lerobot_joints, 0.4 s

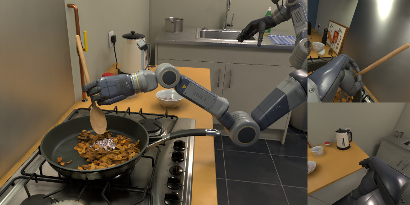R joints -59 91 59 99 -50 -98 -12, 531 -18 241, 6 52 -85, 100 -6 3, 96, tips 15 -12 123, 21 106 124, 4 106 125, -13 107 122, -28 104 102. L joints 60 56 -3 67 -7 -45 74, 464 810 206, 81 42 -41, 36 -91 -21, 0, tips 17 -34 107, 19 -53 109, 7 -45 63, -11 -43 56, -22 -42 51. Torso joints 544. Camera -284 1121 529, 73 -54 -41, -59 -81 1
{"right_j1.pos": -58.5, "right_j2.pos": 90.5, "right_j3.pos": 59.2, "right_j4.pos": 98.8, "right_j5.pos": -49.6, "right_j6.pos": -97.9, "right_j7.pos": -12.2, "right_grip.pos": 100, "right_thumb_x.pos": 14.9, "right_thumb_y.pos": -12.0, "right_thumb_z.pos": 123.1, "right_index_x.pos": 21.1, "right_index_y.pos": 105.6, "right_index_z.pos": 124.2, "right_middle_x.pos": 3.9, "right_middle_y.pos": 106.3, "right_middle_z.pos": 125.3, "right_ring_x.pos": -12.6, "right_ring_y.pos": 106.7, "right_ring_z.pos": 121.6, "right_little_x.pos": -28.2, "right_little_y.pos": 104.3, "right_little_z.pos": 102.2, "left_j1.pos": 60.4, "left_j2.pos": 55.6, "left_j3.pos": -3.5, "left_j4.pos": 67.1, "left_j5.pos": -7.3, "left_j6.pos": -44.7, "left_j7.pos": 73.9, "left_grip.pos": 0, "left_thumb_x.pos": 17.0, "left_thumb_y.pos": -34.4, "left_thumb_z.pos": 106.5, "left_index_x.pos": 19.0, "left_index_y.pos": -53.4, "left_index_z.pos": 108.8, "left_middle_x.pos": 6.7, "left_middle_y.pos": -44.9, "left_middle_z.pos": 62.6, "left_ring_x.pos": -10.5, "left_ring_y.pos": -42.9, "left_ring_z.pos": 55.7, "left_little_x.pos": -21.9, "left_little_y.pos": -41.5, "left_little_z.pos": 50.8, "t1.pos": 543.9}

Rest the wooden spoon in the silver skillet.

{"right_j1.pos": -58.5, "right_j2.pos": 90.6, "right_j3.pos": 59.1, "right_j4.pos": 98.8, "right_j5.pos": -49.6, "right_j6.pos": -97.9, "right_j7.pos": -12.2, "right_grip.pos": 100, "right_thumb_x.pos": 14.9, "right_thumb_y.pos": -12.0, "right_thumb_z.pos": 123.1, "right_index_x.pos": 21.1, "right_index_y.pos": 105.6, "right_index_z.pos": 124.2, "right_middle_x.pos": 3.9, "right_middle_y.pos": 106.3, "right_middle_z.pos": 125.3, "right_ring_x.pos": -12.6, "right_ring_y.pos": 106.7, "right_ring_z.pos": 121.6, "right_little_x.pos": -28.2, "right_little_y.pos": 104.3, "right_little_z.pos": 102.2, "left_j1.pos": 62.1, "left_j2.pos": 61.5, "left_j3.pos": -9.3, "left_j4.pos": 59.1, "left_j5.pos": -8.4, "left_j6.pos": -49.9, "left_j7.pos": 66.0, "left_grip.pos": 0, "left_thumb_x.pos": 18.2, "left_thumb_y.pos": -52.5, "left_thumb_z.pos": 96.5, "left_index_x.pos": 23.9, "left_index_y.pos": -32.5, "left_index_z.pos": 89.8, "left_middle_x.pos": 6.7, "left_middle_y.pos": -44.4, "left_middle_z.pos": 63.1, "left_ring_x.pos": -10.3, "left_ring_y.pos": -42.8, "left_ring_z.pos": 55.6, "left_little_x.pos": -21.4, "left_little_y.pos": -41.3, "left_little_z.pos": 51.1, "t1.pos": 543.7}
